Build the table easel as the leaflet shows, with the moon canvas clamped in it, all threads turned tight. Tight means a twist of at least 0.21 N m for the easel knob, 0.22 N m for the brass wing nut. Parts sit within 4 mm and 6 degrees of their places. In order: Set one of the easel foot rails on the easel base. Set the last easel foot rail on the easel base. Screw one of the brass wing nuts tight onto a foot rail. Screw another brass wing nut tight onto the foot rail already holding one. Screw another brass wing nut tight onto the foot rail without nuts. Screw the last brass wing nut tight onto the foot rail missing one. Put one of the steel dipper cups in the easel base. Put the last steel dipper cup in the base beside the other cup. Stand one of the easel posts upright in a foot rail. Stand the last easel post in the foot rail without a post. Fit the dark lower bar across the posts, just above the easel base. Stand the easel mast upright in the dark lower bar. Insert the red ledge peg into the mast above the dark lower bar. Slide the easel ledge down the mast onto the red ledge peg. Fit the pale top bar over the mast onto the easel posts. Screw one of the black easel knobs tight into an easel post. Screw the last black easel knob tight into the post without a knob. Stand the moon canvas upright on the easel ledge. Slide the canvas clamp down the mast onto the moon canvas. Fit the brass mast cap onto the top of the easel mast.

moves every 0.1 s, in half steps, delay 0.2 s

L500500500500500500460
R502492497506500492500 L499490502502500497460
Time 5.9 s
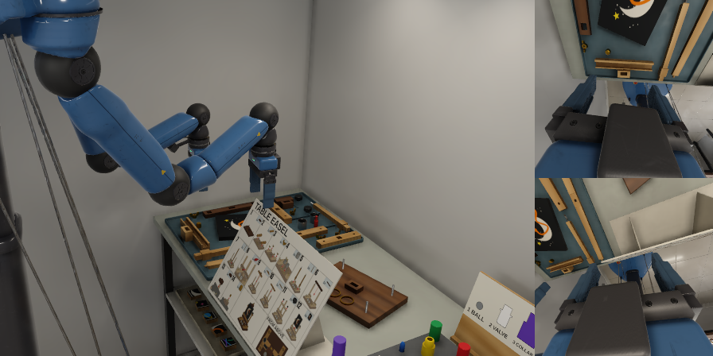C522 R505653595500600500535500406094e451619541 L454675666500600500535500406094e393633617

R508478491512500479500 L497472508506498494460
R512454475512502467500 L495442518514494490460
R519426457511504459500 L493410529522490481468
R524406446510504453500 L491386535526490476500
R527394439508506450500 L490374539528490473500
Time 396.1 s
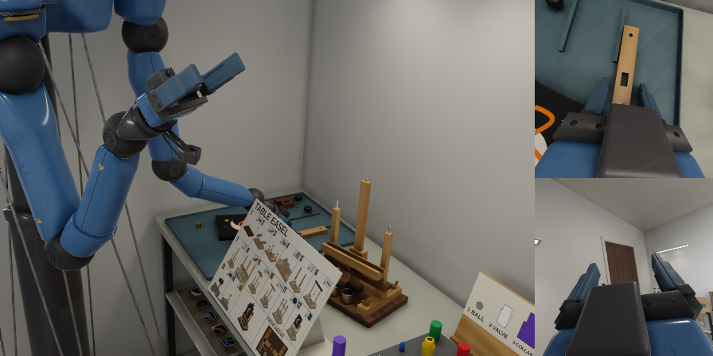C522 R488530446570441459449500414094e410632492 L535719665562571533547500412052e440635611

L500498500500500500460
L500498500500500500470
hold
hold
L500490500
L500478500
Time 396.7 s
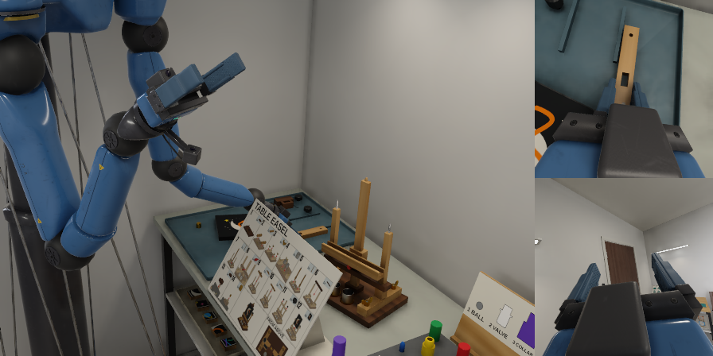C522 R488530446570441459449500414094e410632492 L535719665562571533547500412029e440635611

L501462498500502500500
L505448492500504500500
L516440479500510504500
L529434466500516507500
L541420455499522509500
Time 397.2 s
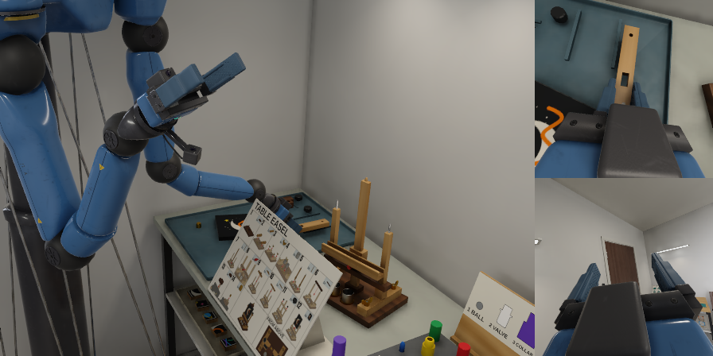C522 R488530447570441459449500414094e410632492 L536710663562572532545500411029e436636608

L549410446498528511500
L554402442498532511500
L553400439496532509500
L553400439497532508500
L553400439498534506500
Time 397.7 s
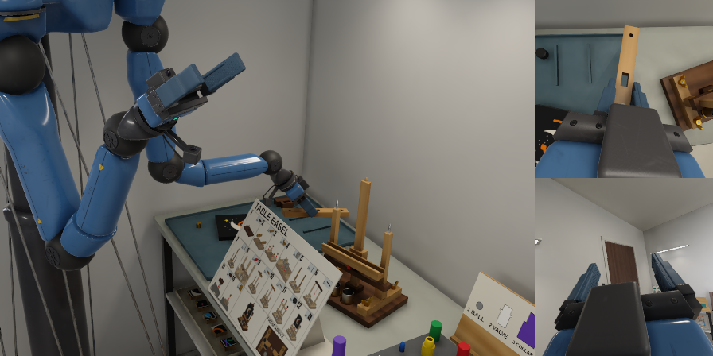C522 R488530446570441459449500414094e410632492 L548686649561578516522503403029e438636608

L553400439497534505500
L552402438495534504500
L546404432496538502500
L540408423496540500500
L530412412494544498500
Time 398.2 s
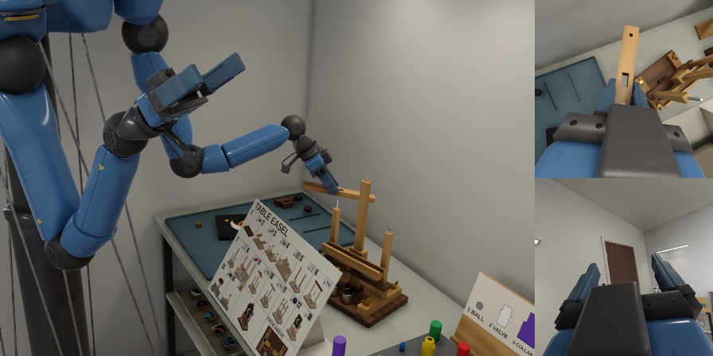C522 R488530446570441459449500414094e410632492 L562659632558581495490501400029e452633612

L522416403493548496500
L518418398494550491500
L515422395493550488500
L513426402491546487500
L512436415491540487500
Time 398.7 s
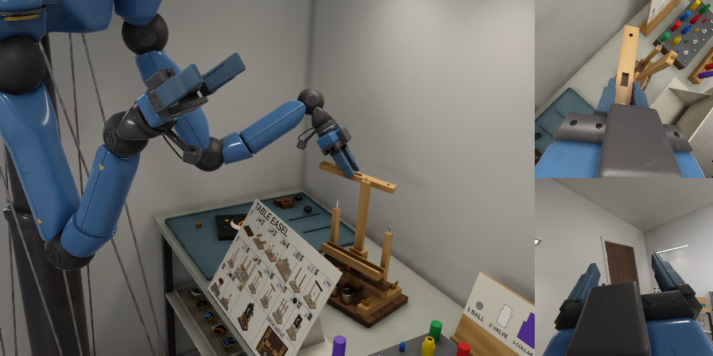C522 R488530446570441459449500414094e410632492 L569636606553578466448498414029e467627612

L508460439493528488500
L506484461495516492500
L504500483498508496500
L500510496
L499510502498500499500
